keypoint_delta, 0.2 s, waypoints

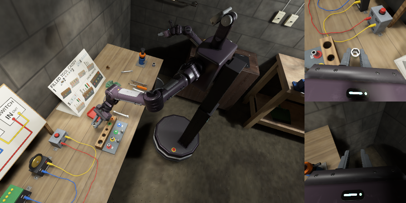R 191 879 1478, -65 56 51, 62 1 78, 30. L -248 996 531, -50 66 -56, -74 0 67, 23. Base. Camera 1100, 10 79 60, 99 -13 0

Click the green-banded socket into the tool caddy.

R500500500 L526493489502502508463502535 B500500500
